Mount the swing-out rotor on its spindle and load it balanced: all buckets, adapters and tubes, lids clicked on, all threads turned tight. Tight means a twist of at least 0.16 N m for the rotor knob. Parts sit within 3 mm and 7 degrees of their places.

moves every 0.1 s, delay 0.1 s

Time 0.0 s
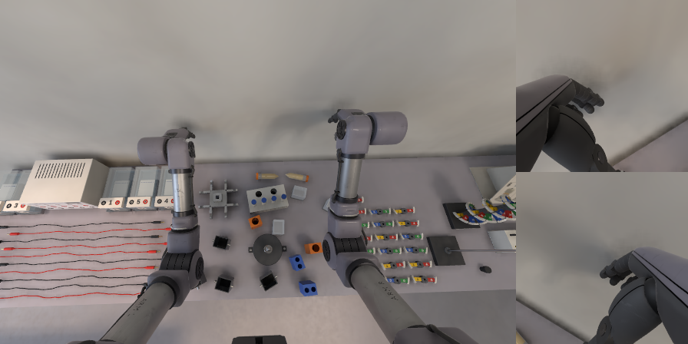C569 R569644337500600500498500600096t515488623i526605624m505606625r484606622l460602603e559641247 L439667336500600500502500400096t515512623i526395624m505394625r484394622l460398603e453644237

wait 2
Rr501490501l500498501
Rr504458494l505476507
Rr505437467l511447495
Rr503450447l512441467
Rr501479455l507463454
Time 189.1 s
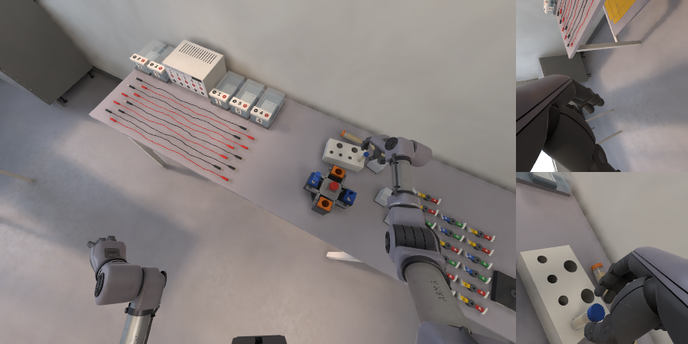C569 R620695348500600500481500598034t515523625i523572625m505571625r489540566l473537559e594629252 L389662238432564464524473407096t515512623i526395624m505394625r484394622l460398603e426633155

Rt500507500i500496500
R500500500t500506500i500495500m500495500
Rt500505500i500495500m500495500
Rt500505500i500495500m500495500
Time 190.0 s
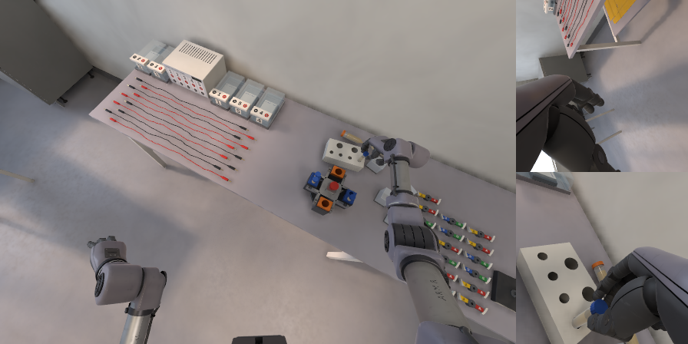C569 R620697348501600501481499598016t515532625i522564626m505563626r489540565l473537559e594629253 L389663238432564464524473407096t515512623i526395624m505394625r484394622l460398603e426633155

R500492500t501514495r500500497
R500482500i499492498m500492497r500500497l500500498
R500465500l500500498
R499451498r500500497l500500498
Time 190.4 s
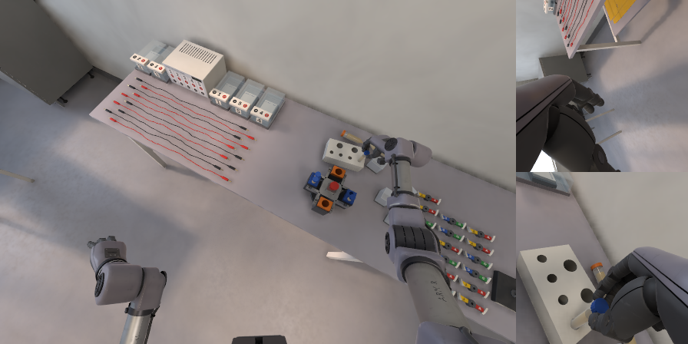C569 R620693348501600501481499598014t515534624i522564625m505563625r489540561l473537556e595630251 L389662238432564464524473407096t515512623i526395624m505394625r484394622l460398603e426633155

R495446488500495501500
R488450474499490501500t502514496r500501497l500501498
R479469458499483501500
R472485447499478502500
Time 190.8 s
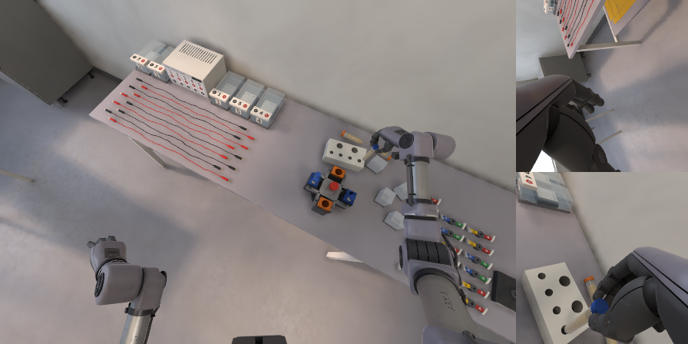C569 R618673343501600501475499597014t515534624i522563625m505563625r489540558l473538554e603630242 L389663239432564464524473407096t515512623i526395624m505394625r484394622l460398603e426633155

R469495440499475503500r500501499l500501498
R470496442499475503500
R470496444499476502500
R474497451499479502500m500494498r500501499l500501499
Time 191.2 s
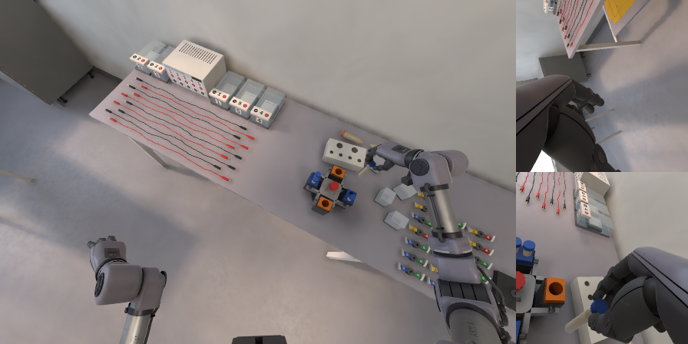C569 R606668320499600500445499584014t515534624i522563625m505562625r488542557l473539551e618626220 L389663238432564464524473407096t515512623i526395624m505394625r484394622l460398603e426633155

R481498464499485502500
R489499477499490502500
R494499489
hold
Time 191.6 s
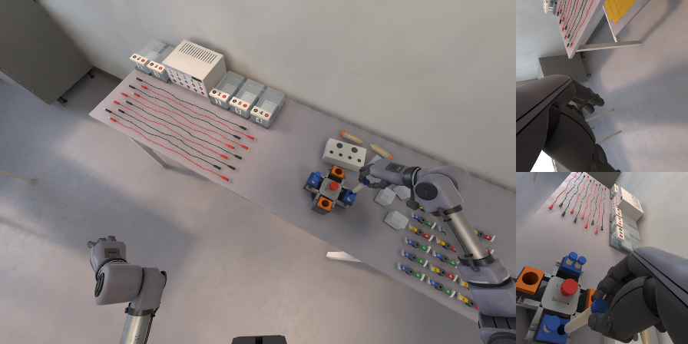C569 R597667304498600499428499569014t515534624i522564625m505563625r488543556l472540551e628616209 L389663238432564464524473407096t515512623i526395624m505394625r484394622l460398603e426633155

hold
R500500501500500501500
hold
hold
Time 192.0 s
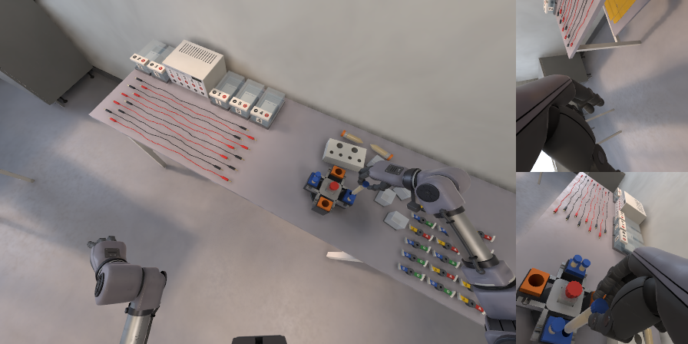C569 R597667303497600499427499568014t515534624i522564625m505563625r488543556l472540550e628615209 L389662238432564464524473407096t515512623i526395624m505394625r484394622l460398603e426633155

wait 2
R502504501
R503508503
R502513502
R501516501
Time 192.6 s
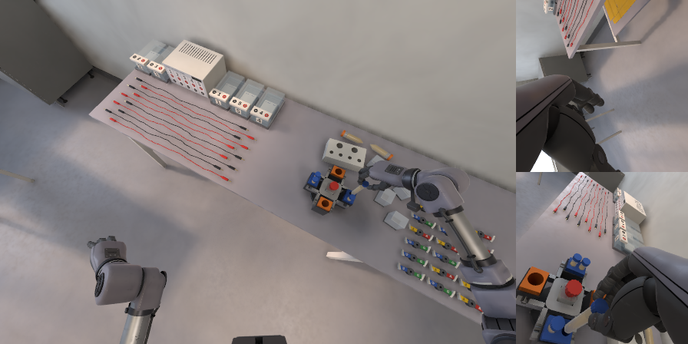C569 R597669304497600499427498568014t515534624i522564625m505563625r488543556l472540550e627617209 L389663238432564464524473407096t515512623i526395624m505394625r484394622l460398603e426633155

R500519500
R500520500
R500526500
R500530500
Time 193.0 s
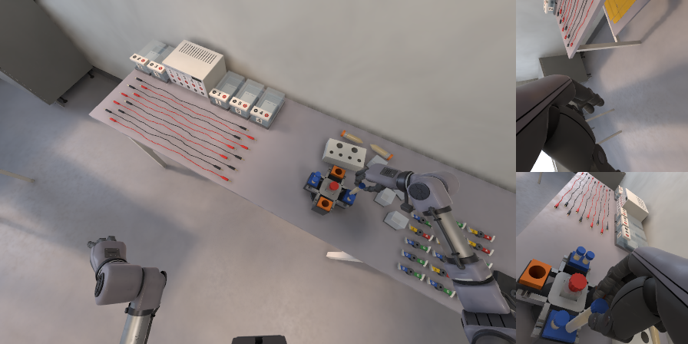C569 R598676304497600499427499568014t515534624i522564625m505563625r488543556l472540550e622623209 L389662238432564464524473407096t515512623i526395624m505394625r484394622l460398603e426633155

R499529500
R500524500
R501518500501500499500
R500513500
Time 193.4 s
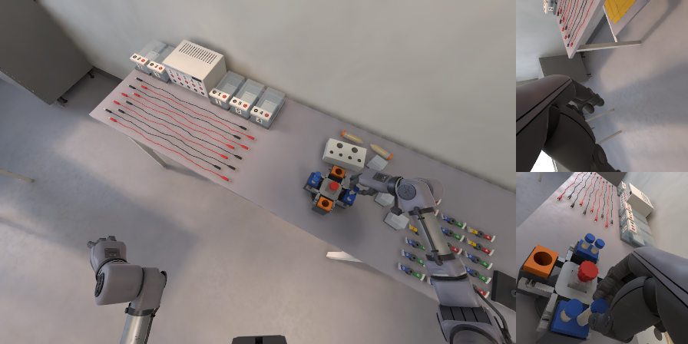C569 R597687304497600498427499568014t515534624i522564625m505563625r488543556l472540550e615630210 L389662238432564464524473407096t515512623i526395624m505394625r484394622l460398603e426633155

R500507500
hold
hold
hold
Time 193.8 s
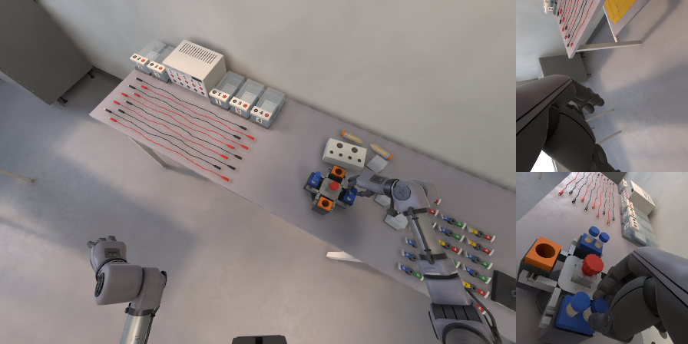C569 R597691304497600499427498568014t515534624i522564625m505563625r488543556l472540550e612632210 L389662238432564464524473407096t515512623i526395624m505394625r484394622l460398603e426633155

hold
hold
R501499501
hold
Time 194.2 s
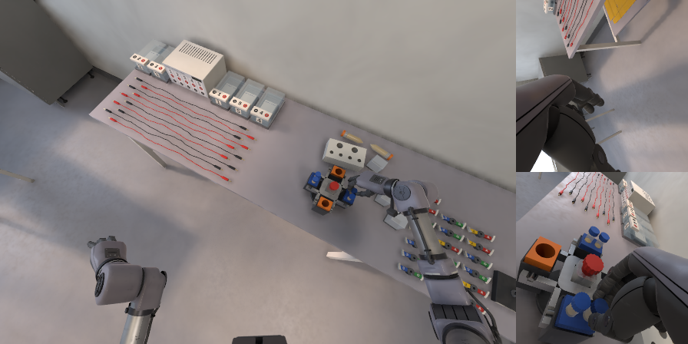C569 R597691304497600499427498568014t515534624i522564625m505563625r488543556l472540550e612632210 L389662238432564464524473407096t515512623i526395624m505394625r484394622l460398603e426633155

hold
hold
Rt501510497i500494498m500495498
Rt500503499i500498499m500498499
Rt500499500i500501500m500501500
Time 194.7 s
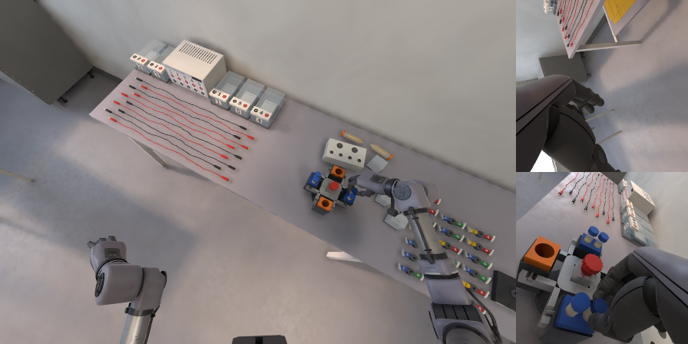C569 R598691304497600499427498568014t515534624i522564625m505563625r488543556l472540550e613632210 L389662238432564464524473407096t515512623i526395624m505394625r484394622l460398603e426633155

hold
Ri500501500m500501500
Rt500499500i500501500m500501500
Rt500497500i500503500m500503500
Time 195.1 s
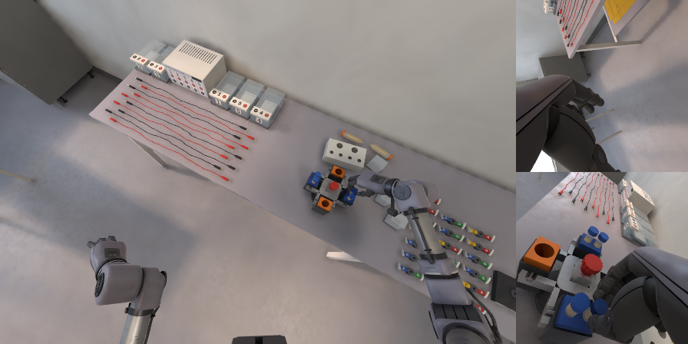C569 R598691304497600499427498568018t515532625i522565625m505564626r488543556l472540550e613632210 L389662238432564464524473407096t515512623i526395624m505394625r484394622l460398603e426633155

Rt500493500i500505500m500505500r500499503l500499503
Rt500495500i500503500m500503500r500499505l501498505
Ri500501500r500499506l501498505
R500499500i500499500r500499506l500499505
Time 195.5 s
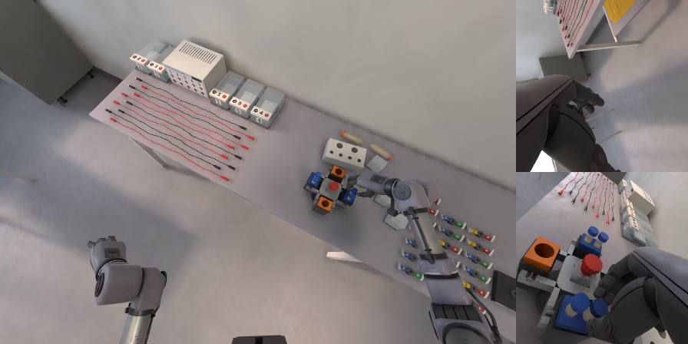C569 R598691304497600499427498568027t515526625i522569625m505568626r488542558l473539553e613632210 L389663238432564464524473407096t515512623i526395624m505394625r484394622l460398603e426633155

R500495500r500499505l500500504
R500489500i500499500
R500481500r500499502
R500475500
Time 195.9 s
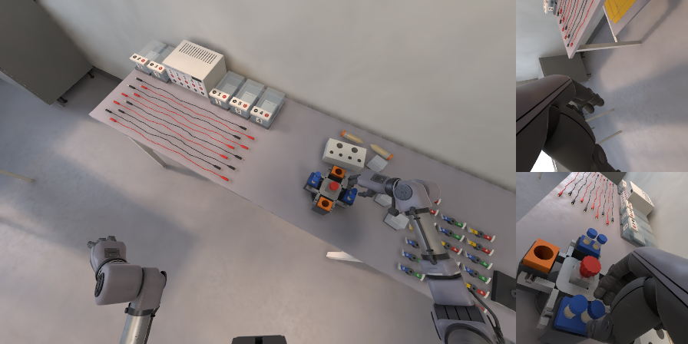C569 R598689304497600499427498568027t515526625i522568625m505568626r489541565l473538559e614631210 L389662238432564464524473407096t515512623i526395624m505394625r484394622l460398603e426633155

R500478500
R500485500
R499493499
hold
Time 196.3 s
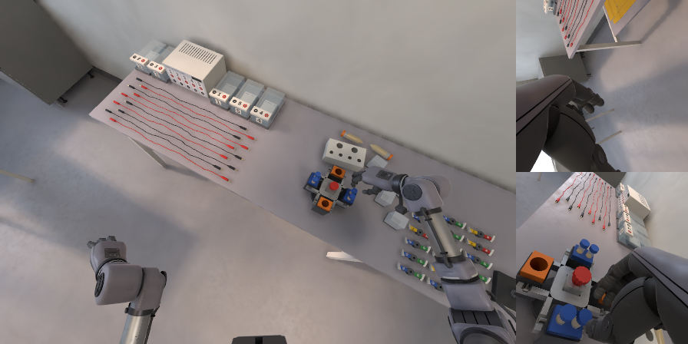C569 R598680304498600499427499568027t515526625i522568625m505568626r489540566l473538559e619626209 L389663238432564464524473407096t515512623i526395624m505394625r484394622l460398603e426633155

R500500500
hold
hold
B505497500
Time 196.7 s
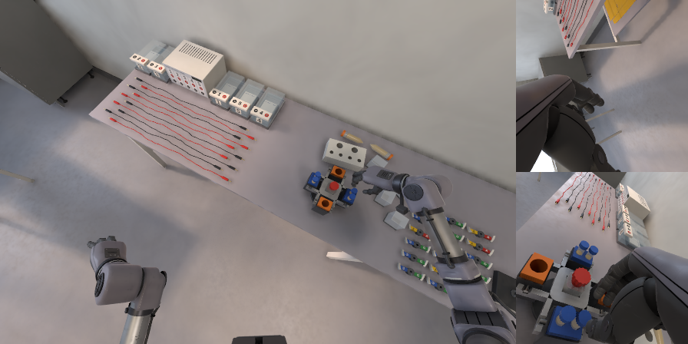C569 R598680304497600499427498568027t515526625i522568625m505568626r489540566l473538559e620626209 L389662239432564464524473407096t515512623i526395624m505394625r484394622l460398603e426633155

B514490500
B525482500
B535474500
B543468500
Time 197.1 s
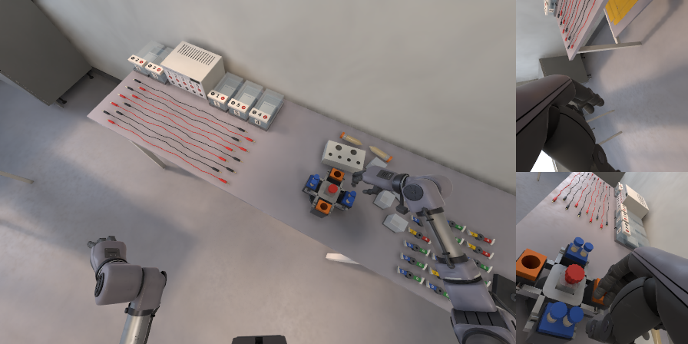C569 R600680310497600499427498568027t515526625i522568625m505568626r489540566l473538559e623626215 L392662245432564464524473407096t515512623i526395624m505394625r484394622l460398603e429633161

B548464500
B552462501
B555461501
B553462500
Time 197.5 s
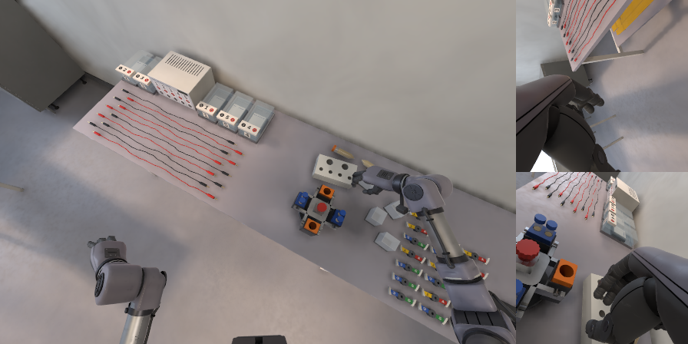C570 R599679306497600499427498569027t515526625i522568625m505568626r489540566l473538559e620624211 L390661242432564464523473407096t515512623i526395624m505394625r484394622l460398603e426632158

B550463500
B546466500
B538472500
B529479500
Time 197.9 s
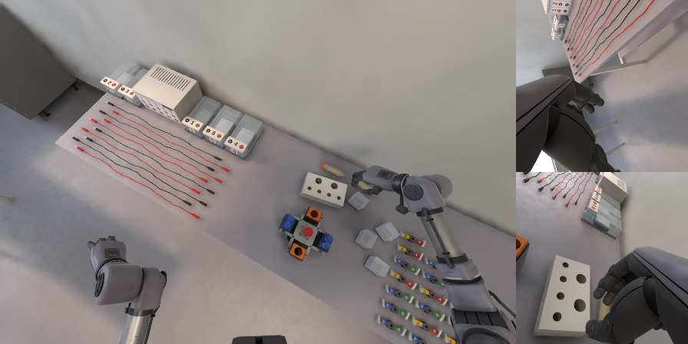C568 R598681310497600499426498567027t515526625i522568625m505568626r489540566l473538559e621628215 L390665243432564463525473407096t515512623i526395624m505394625r484394622l460398603e428635159

B519486500
B509494500
hold
hold
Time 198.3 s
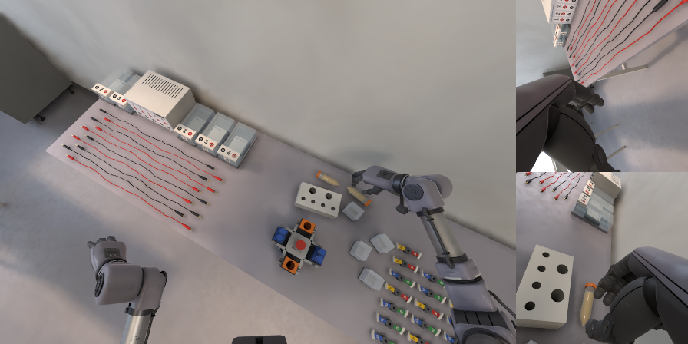C569 R598678305497600499428498569027t515526625i522568625m505568626r489540566l473538559e619625209 L389661242432564465523473407096t515512623i526395624m505394625r484394622l460398603e425632157

hold
hold
hold
hold
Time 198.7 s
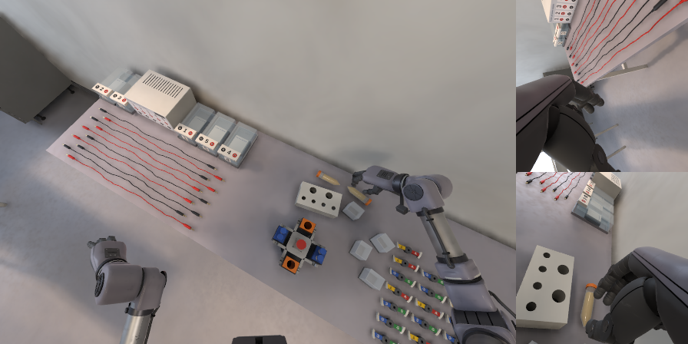C569 R598678305497600499428498569027t515526625i522568625m505568626r489540566l473538559e619625209 L389661242432564464523473407096t515512623i526395624m505394625r484394622l460398603e425632157

R499494501500502500500
R497490504500505499500t500499500i500501500m500501500
R491500512500515497500t500495500i500505500m500505500
R484517521501525495500t500492500i501508500m500508500
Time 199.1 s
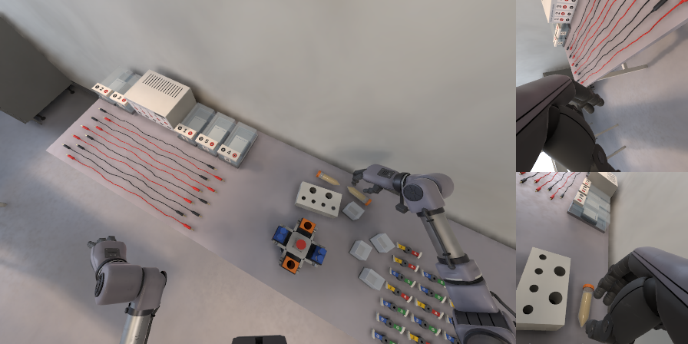C569 R598676306499600499432499573028t515525625i522569625m505569626r489540566l473538559e619624209 L389661242432564465523473407096t515512623i526395624m505394625r484394622l460398603e425632157

R477529526501532493500t501491500i501509500m500508500
R477532528501535492500
R476535529501538492500t500497500
R476536530500538491500
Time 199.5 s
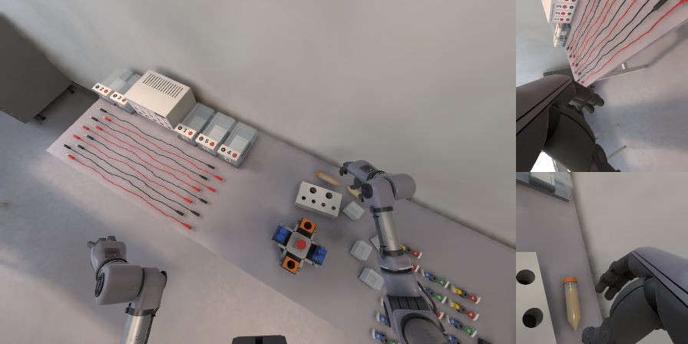C569 R590687316507600499471503596047t515516625i523578625m505578626r489540566l473538559e592643213 L389661242431563465523473407096t515512623i526395624m505394625r484394622l460398603e425632157

R475536530500537491500
R475534530501536491500
R477532527501534491500
R478529525501530492500
